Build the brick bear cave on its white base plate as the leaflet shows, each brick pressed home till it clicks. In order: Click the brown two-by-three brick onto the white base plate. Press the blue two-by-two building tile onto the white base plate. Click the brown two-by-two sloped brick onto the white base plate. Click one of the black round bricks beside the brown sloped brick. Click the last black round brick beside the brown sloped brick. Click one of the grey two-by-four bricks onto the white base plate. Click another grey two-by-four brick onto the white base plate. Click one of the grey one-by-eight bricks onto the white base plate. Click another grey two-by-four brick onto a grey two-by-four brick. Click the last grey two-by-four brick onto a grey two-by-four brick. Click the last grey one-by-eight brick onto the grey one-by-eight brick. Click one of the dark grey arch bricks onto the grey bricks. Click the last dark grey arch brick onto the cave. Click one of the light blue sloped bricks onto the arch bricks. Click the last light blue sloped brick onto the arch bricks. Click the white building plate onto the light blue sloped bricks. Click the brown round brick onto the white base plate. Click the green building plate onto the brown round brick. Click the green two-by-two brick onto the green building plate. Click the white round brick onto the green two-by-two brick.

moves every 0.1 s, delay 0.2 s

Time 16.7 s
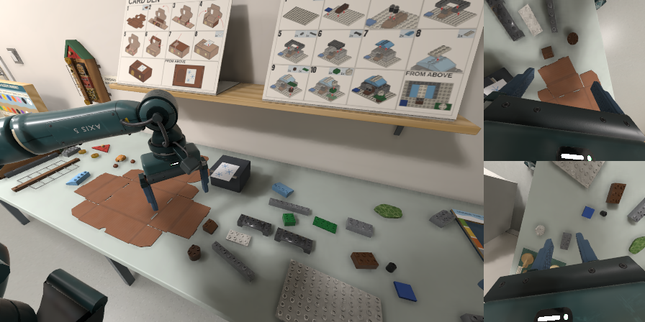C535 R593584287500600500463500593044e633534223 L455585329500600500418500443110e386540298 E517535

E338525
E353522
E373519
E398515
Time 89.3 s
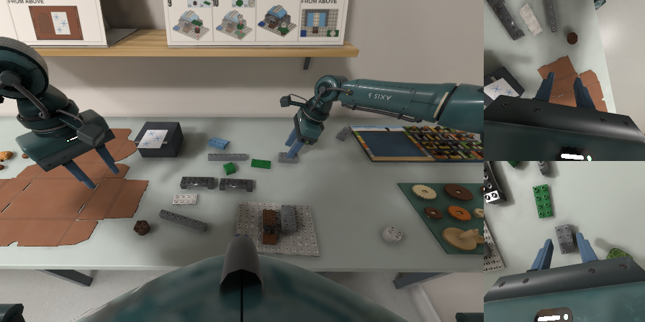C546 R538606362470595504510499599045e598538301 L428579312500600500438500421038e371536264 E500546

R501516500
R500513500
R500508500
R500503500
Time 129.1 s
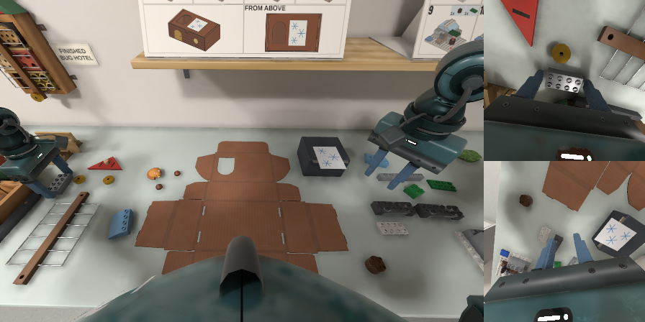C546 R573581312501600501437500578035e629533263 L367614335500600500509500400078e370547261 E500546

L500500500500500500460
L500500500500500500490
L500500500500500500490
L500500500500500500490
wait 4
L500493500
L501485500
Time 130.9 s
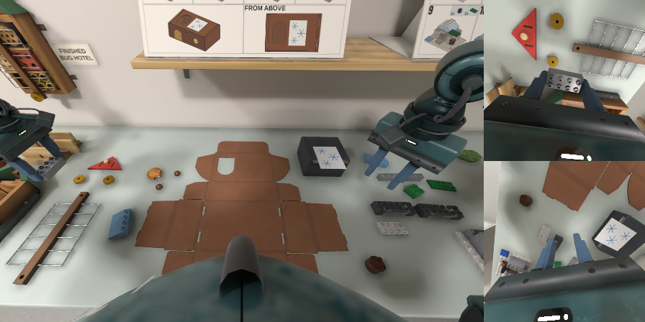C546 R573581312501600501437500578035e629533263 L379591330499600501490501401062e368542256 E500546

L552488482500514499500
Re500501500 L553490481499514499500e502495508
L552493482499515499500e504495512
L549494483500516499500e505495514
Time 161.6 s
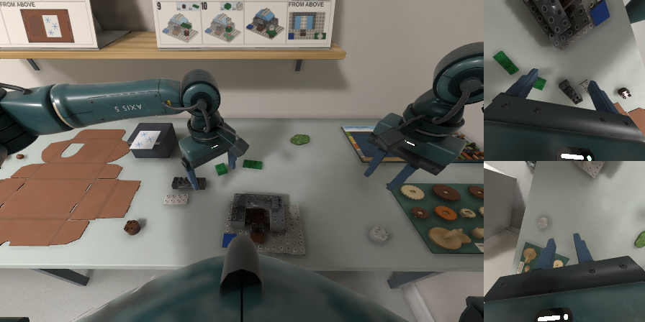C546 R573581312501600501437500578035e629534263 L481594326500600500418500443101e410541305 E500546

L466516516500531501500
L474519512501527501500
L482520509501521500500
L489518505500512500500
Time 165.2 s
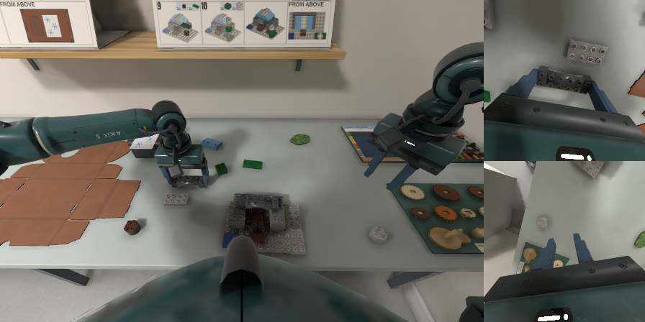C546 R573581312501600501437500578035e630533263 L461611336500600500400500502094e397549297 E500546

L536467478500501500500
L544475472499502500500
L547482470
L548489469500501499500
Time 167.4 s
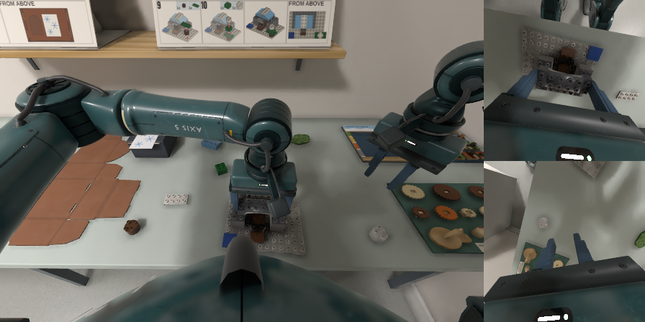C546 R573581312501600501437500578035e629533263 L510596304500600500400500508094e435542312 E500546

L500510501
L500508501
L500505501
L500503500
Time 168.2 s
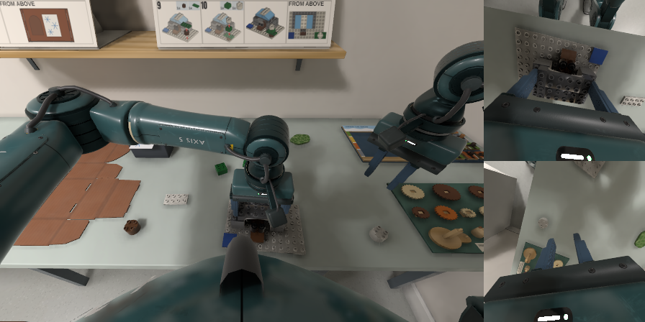C546 R573581313501600501437500578035e629533263 L510602304499600500400499508094e435545312 E500546

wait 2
L500501500
L500501500500499499500
hold
L499501500
L500500500500500500500
L500502500
L500503500
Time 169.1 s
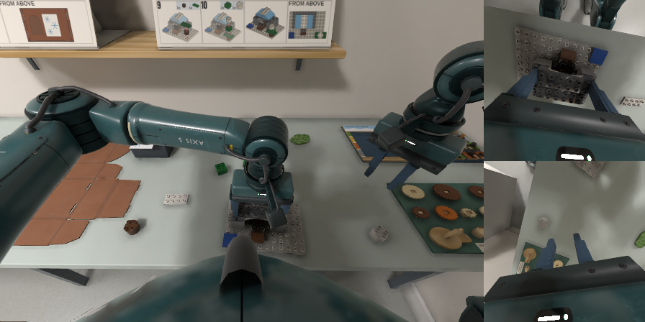C546 R573581312501600501437500578035e630533263 L510602304500600500400500507094e435545312 E500546

L500506500
L500508500
L500509500
L500509500
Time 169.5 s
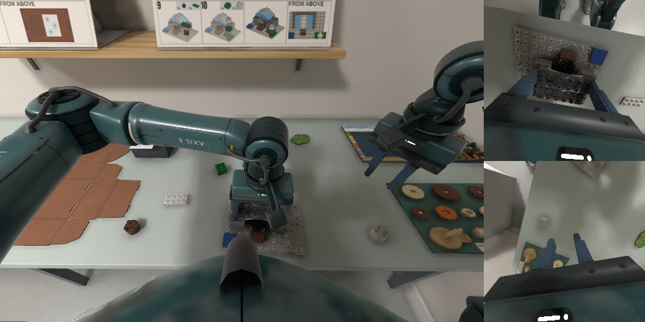C546 R573581313501600501437500578035e630533264 L510603304500600500400500507094e435545312 E500546

L500510500
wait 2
L500507500
L500504500500500499510
L500504500500500499505
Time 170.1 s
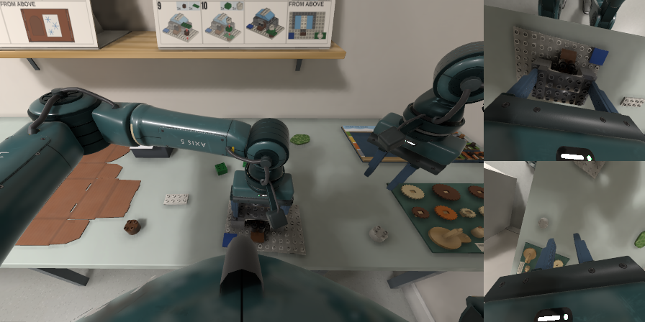C546 R573581313501600501437500578035e630533264 L510603304499600500400499507094e436546312 E500546

L500503500
hold
L500499500
L500492500
L499483501500498499500
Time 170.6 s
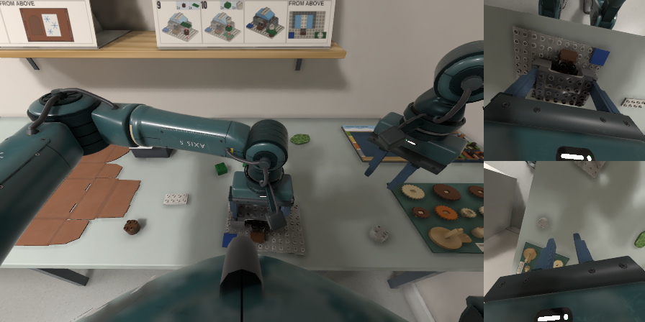C546 R573581312501600501437500578035e629533263 L510604304499600500400499507099e435546312 E500546

L498478506502491499500e495484500
L495477512503482498478
L493484517504474497500
L491492521504469496500
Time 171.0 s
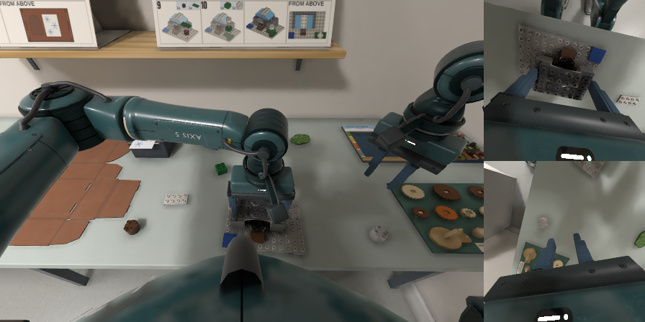C546 R573581313501600501437500578035e630533263 L509599305500600501400500502099e434543312 E500546

L489496526505467496500
L487498530505467495500
L485499532504467494500
L484500535504467493500
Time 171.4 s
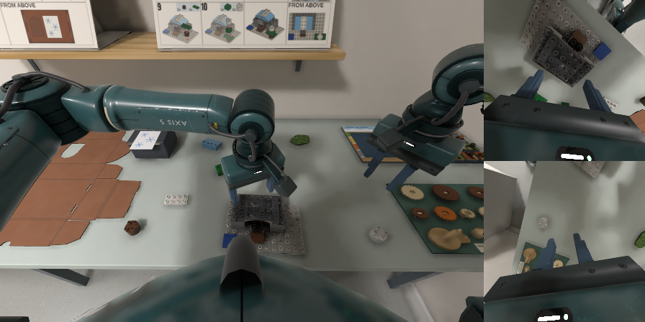C546 R573582312501600501437500578035e630534263 L506594314504600509409507460077e428540311 E500546

L483501537504467493500
L482503539503468492500
L482504540503468491500
L481504541503468491500
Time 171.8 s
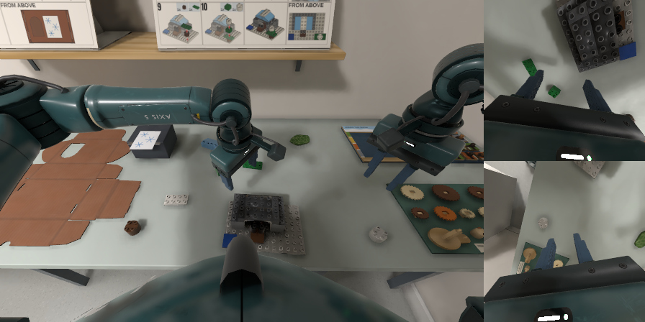C546 R573582312501600501437500578035e630534263 L499594328507598518439518423077e420541309 E500546

L481504541503468490500
L480506542502468489500
L481507541502469489500
L481507540502469489500
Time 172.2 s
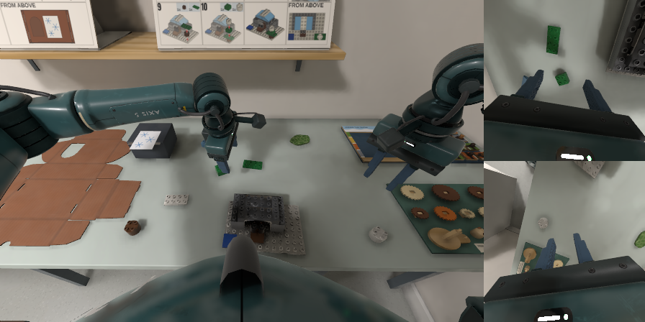C546 R573582312501600501437500578035e630534263 L491595346510596526485527405077e414545307 E500546

L482507538502469488500
L483507537501469487500e497507498
L484508534501469486500
L486508532501470485500
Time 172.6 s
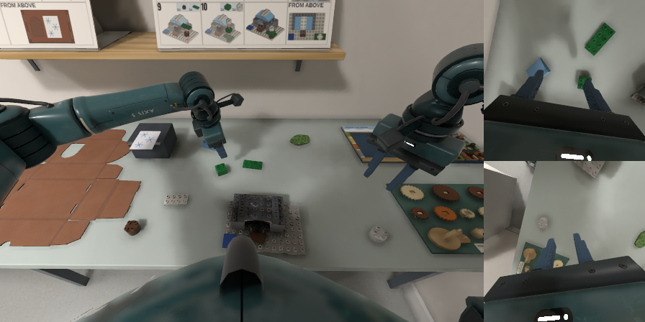C546 R573582312501600501437500578035e630534263 L483598363513593533534527410077e411549305 E500546

L487508528501471485500
L489508524501472485500
L491509520500476487500
L493508516500482490500
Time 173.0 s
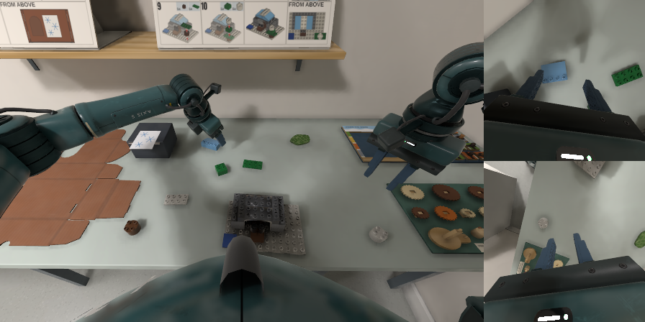C546 R573581312501600501437500578035e630534263 L477601377517590541575515435077e411553305 E500546

L495508511500488493500
L497508506500493496500
L499505503
hold
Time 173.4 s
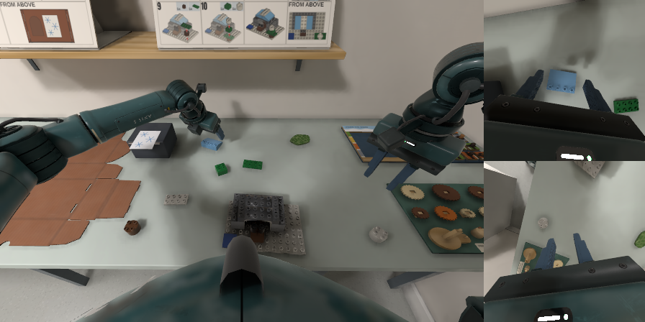C546 R573581312501600501437500578035e630534263 L473605384518587545591502459077e412557304 E500546

hold
hold
hold
L500503499
L500507498500500499500
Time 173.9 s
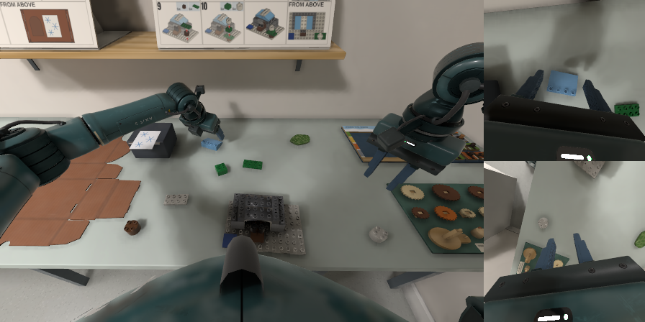C546 R573581312501600501437500578035e630534263 L473606385518587546592501461077e412558304 E500546

L500511497
L501514497
L500514498
L500512500
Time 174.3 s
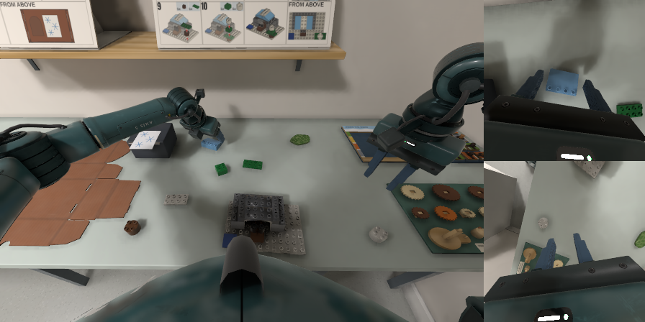C546 R573581312501600501437500578035e630534263 L473609384519587546592500461077e412559304 E500546

L500508500
L500505500
L500502500
hold
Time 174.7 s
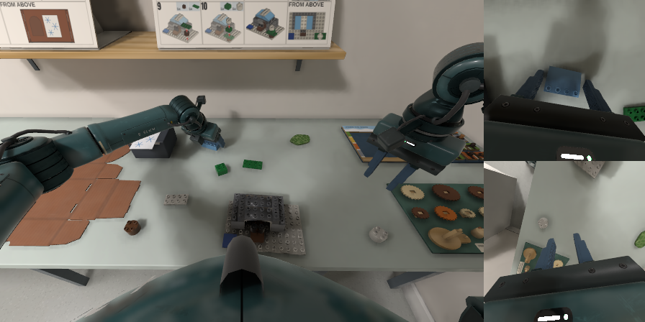C546 R573581312501600501437500578035e630534263 L473614384519587546592500461077e412561303 E500546

hold
L500500500500501500460
L500500500500501500460
L500500500500500500460
L500500500500499500460
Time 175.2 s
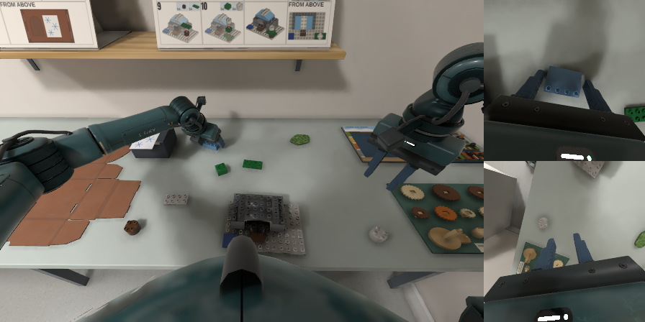C546 R573581312501600501437500578035e630534263 L473614384519587546592500461073e412562303 E500546

L500500500500500500490
L500500500500500500490
L500500500500500500490
hold
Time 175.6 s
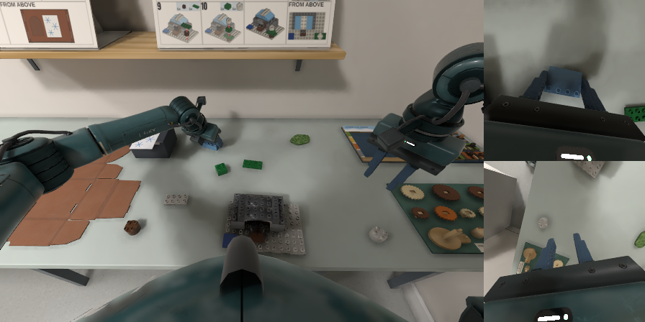C546 R573581312501600501437500578035e630534263 L473614384519587546592500461062e412562303 E500546

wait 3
L500493500
L501484499500501500500
L505472492499506501500
L510464482497513502500
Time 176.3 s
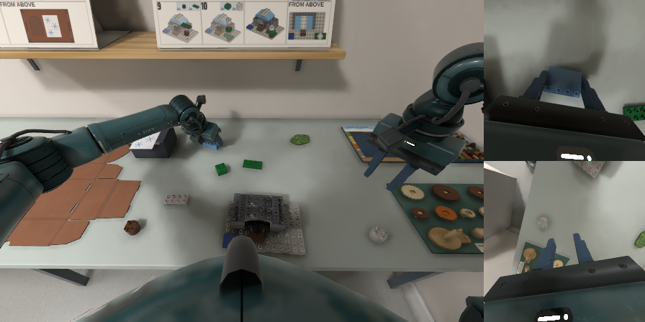C546 R573581312501600501437500578035e630534263 L473612384519587546592500461062e412561303 E500546

L518463470496519503500
L524469460496523503500
L528476454496523503500
L529481450497522502500
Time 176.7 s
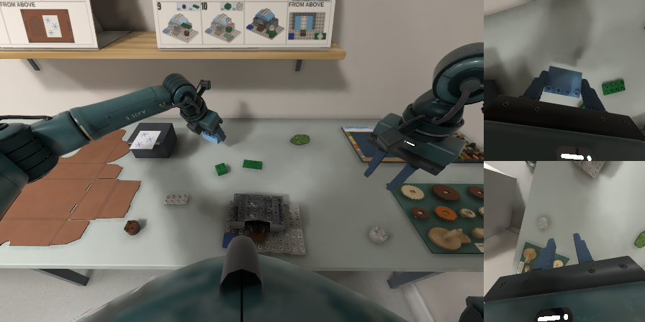C546 R573581312501600501437500578035e630534263 L479598374525589538581501442062e409555303 E500546

L531486448497521501500
L531489448497521500500e501496501
L531492448498520499500e503496502
L531495447499520498500
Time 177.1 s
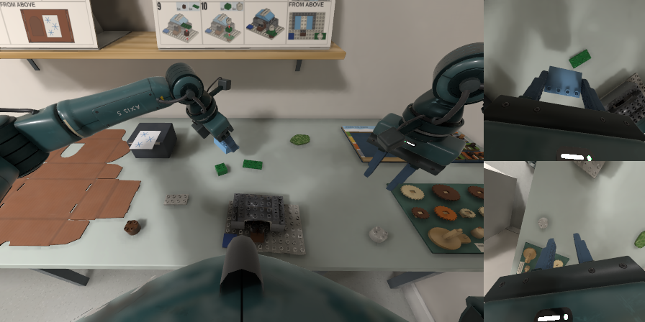C546 R573581312501600501437500578035e630534263 L492590353533591525559501419062e408551303 E500546

L531498447499521498500
L531500447499522497500
L530502448500523496500
L528505451500523495500
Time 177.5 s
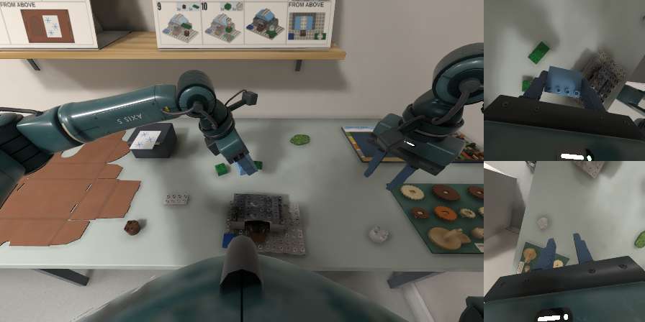C546 R573581312501600501437500578035e630534263 L505589330540591512531499405062e410551304 E500546

L524508460501521495500
L518510470501517496500
L511509482501511497500
L505508491500505498500
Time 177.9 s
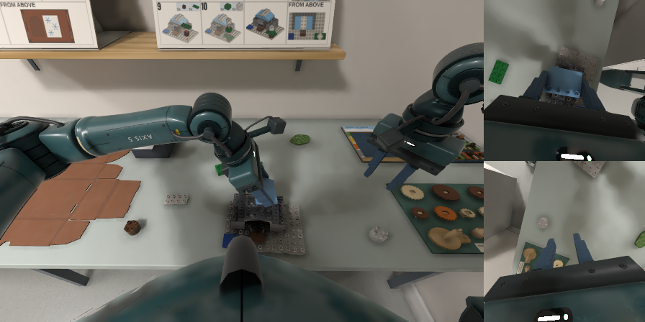C546 R573581312501600501437500578035e629534263 L516592311548588499500499400062e415555306 E500546

L502505497
L500502499
L500501500500500500500
hold
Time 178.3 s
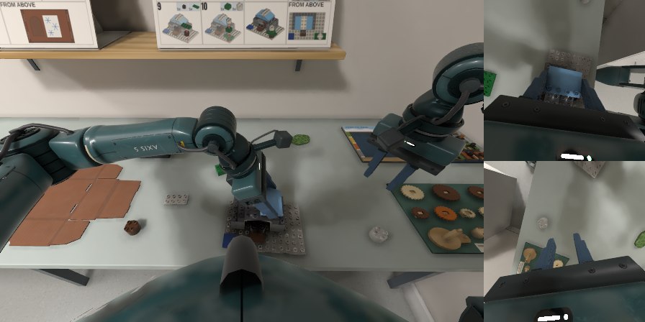C546 R573581312501600501437500578035e630534263 L518594308550587496492500400062e416559306 E500546

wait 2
L498502500501500501500
L497505501
L498508501
L499509500500500501500
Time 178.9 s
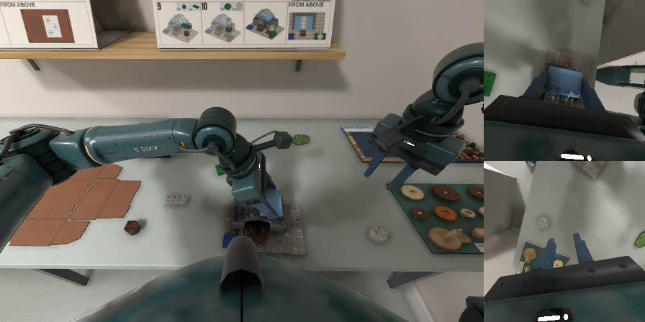C546 R573581312501600501437500578035e630534263 L518595308549587496492500400062e416559306 E500546

L500507500
L500503500
hold
L500501500
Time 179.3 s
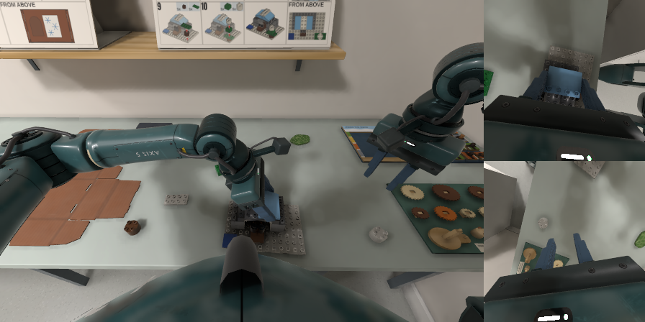C546 R573581312501600501437500578035e630534263 L517598308548587497492500400062e416560305 E500546

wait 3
L500503500
L500506500
L500509500
L500512500
L500515500
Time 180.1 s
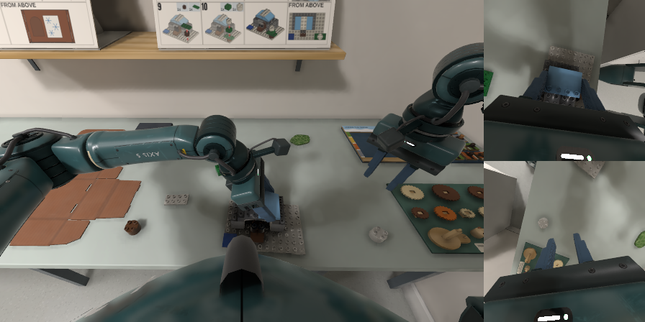C546 R573581313501600501437500578035e630534264 L517598308549587497492501400062e416560305 E500546

L500517500
L500517500
hold
hold
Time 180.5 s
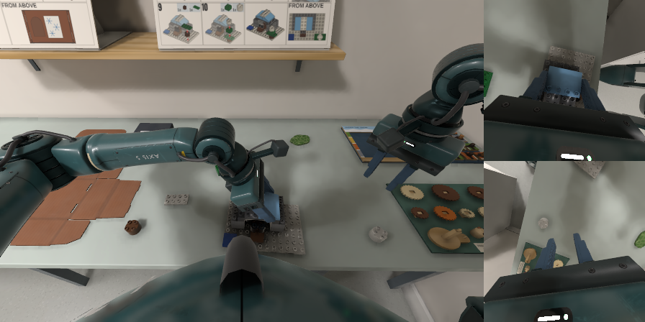C546 R573582313501600501437500578035e630534264 L517599308550587497492501400062e415561305 E500546

L500517500
L500519500
L500520500
L500521500
hold
L499521500
hold
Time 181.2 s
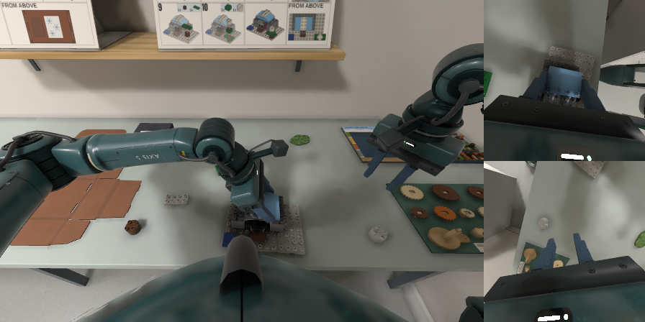C546 R573581313501600501437500578035e630534264 L517599308550586497492501400062e415561305 E500546

hold
L500513500
L500507500500499503510
L500505500500499503508
L501501500500500501500
hold
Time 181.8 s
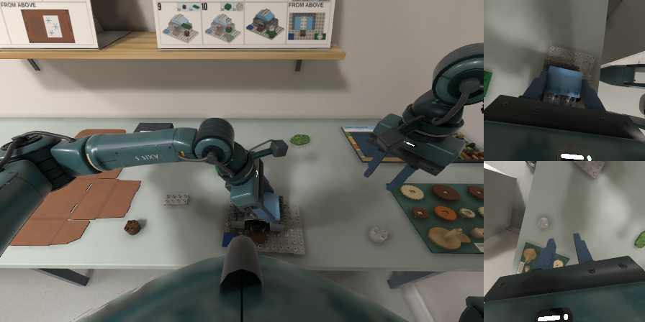C546 R573581312501600501437500578035e630534263 L517600308549587497492501400067e415562305 E500546

L500498500
L500492500
L498483500
L490474501502503503500
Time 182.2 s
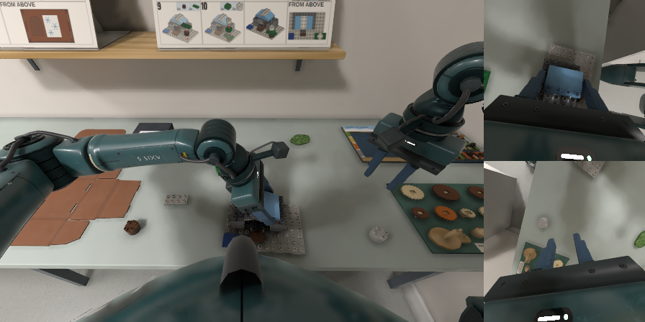C546 R573581313501600501437500578035e630533263 L517600308549587497493501400070e416561305 E500546

L478469502504506506500
L463473503505508508500
L450482503505510510500
L443489503505511510500e463481482
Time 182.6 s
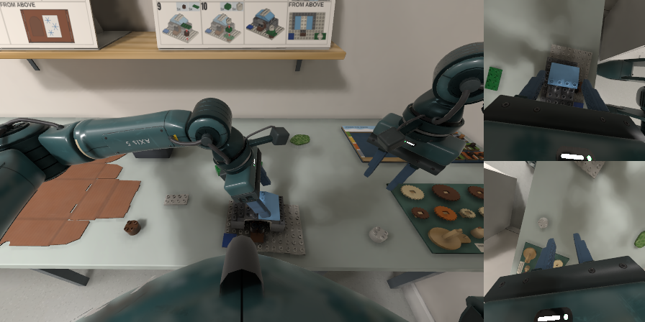C546 R573581312501600501437500578035e629534263 L512590308545589498488503401070e413555305 E500546

L442493503504510510500
L442495503503509509500
L441496503503509509500
L441496503503508508500
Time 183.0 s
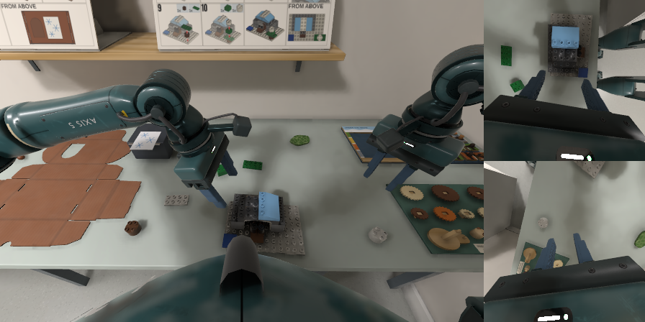C546 R573582313501600501437500578035e630534263 L490585309532595499473508404070e399547299 E500546

L441498503503508508500
L441499503502509509500
L442499503502509509500
L443499503502510510500
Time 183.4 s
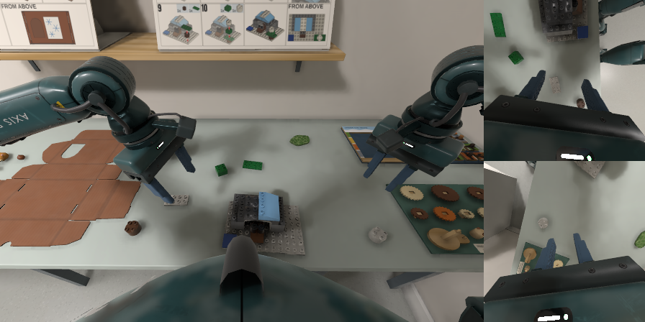C546 R573582312501600501437500578035e630534263 L465583310521598500461508408070e384545285 E500546

L444499502502510510500
L452499502501510510500
L461500502501509509500
L474500502501506506500
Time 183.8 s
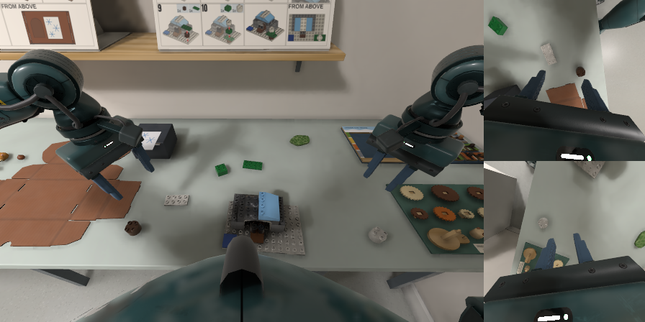C546 R573582312501600501437500578035e630534263 L440582311508600501447505415070e374543271 E500546

L484500501500503504500
L493501501
L498501501
hold
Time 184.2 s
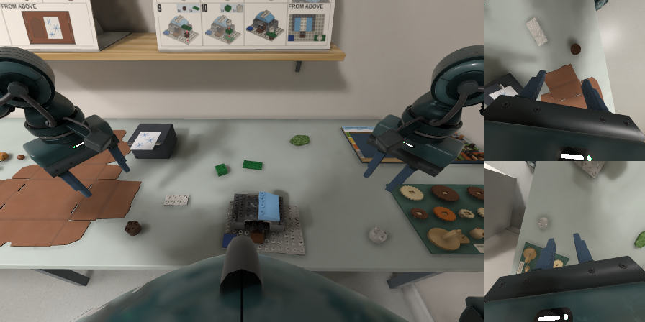C546 R573582313501600501437500578035e630534263 L428582312499600501439500421070e372543265 E500546

hold
B501501500
B502505500
L500500500 B505511500
B507517501
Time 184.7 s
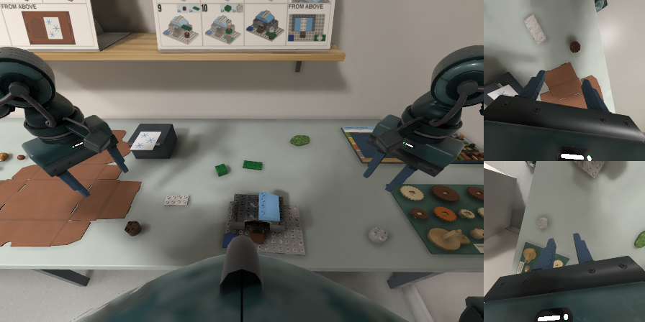C546 R573582313501600501437500578035e630534263 L427582312498600501439500421070e372543265 E500546

B510523501
B512527501
B514530500
B515533501
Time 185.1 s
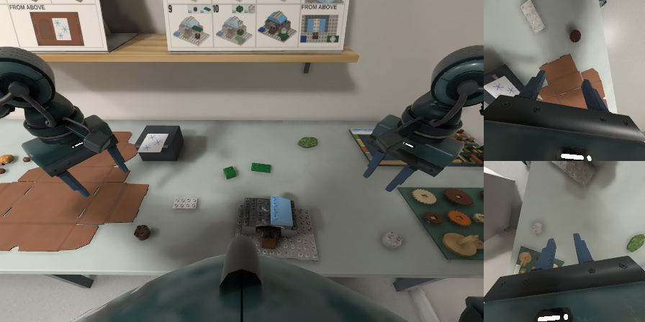C546 R573582313501600501437500578035e631534263 L428582312498600501439500421070e373543264 E500546

B515535501
B516537501
B516537501
B516535501
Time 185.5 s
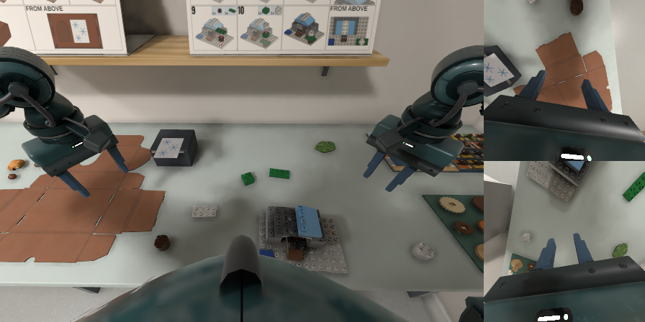C546 R573582312501600501437500578035e632534262 L428582312498600501439500421070e374543264 E500546

B515533501
B514531501
B512527501
B510523500
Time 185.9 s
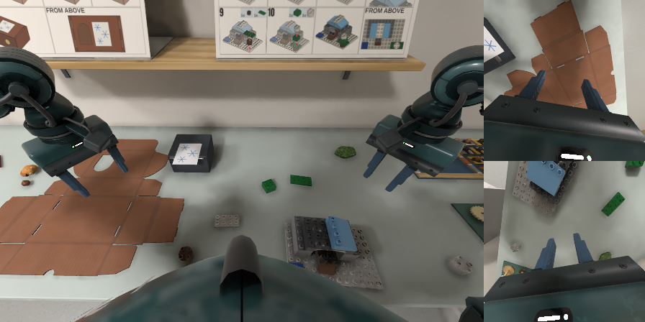C546 R573582312501600501437500578035e631534263 L428582312498600501439500421070e373543264 E500546

B507518500
B505512500
B503506501
hold
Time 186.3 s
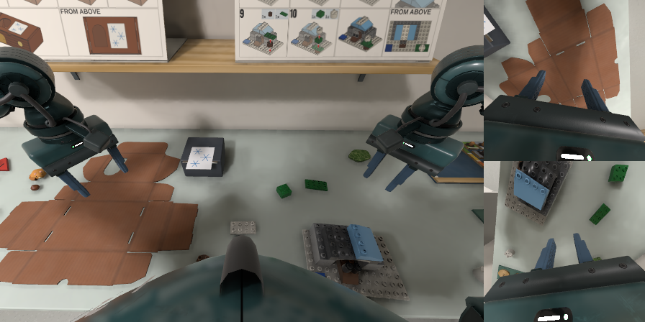C546 R573582312501600501437500578035e630534263 L428582312498600501439500421070e372543265 E500546

hold
hold
hold
hold
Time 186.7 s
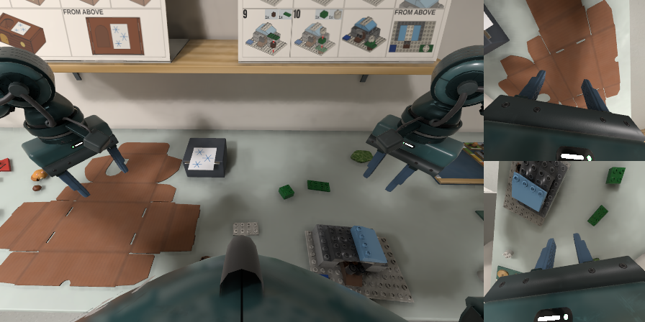C546 R573582313501600501437500578035e629534263 L428582312498600501439500421070e371543265 E500546

L493500499500497499507
L483500498501492498500
L468501496501486496500
L455502495501483494500
L445502494501482494500
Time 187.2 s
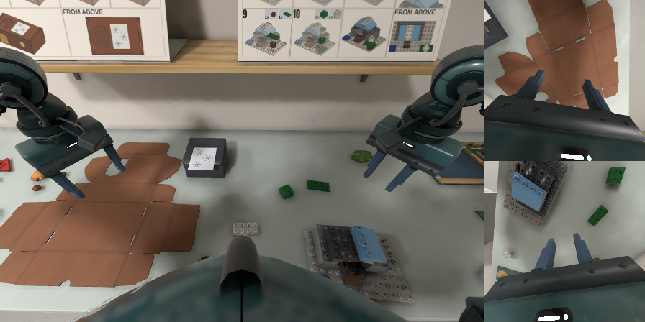C546 R573582312501600501437500578035e630534263 L424582312499600502443501418077e370543261 E500546

L440503493500483494500
L438504492500484495500
L438506492500485496500
L438507492500486496500
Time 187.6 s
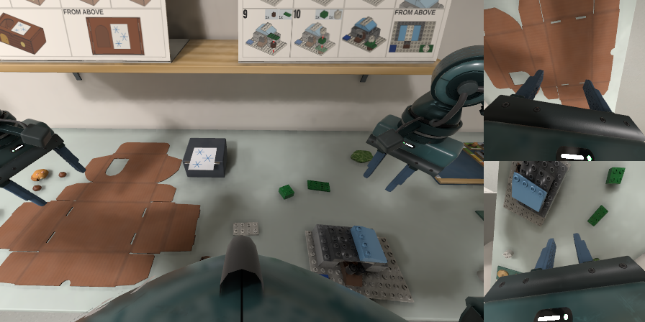C546 R573582312501600501437500578035e630534263 L403583309508600504466506406077e366541241 E500546

L439508492499486495500
L439510492498486495500
L439512492498486496500e499503496
L440515492499485496500
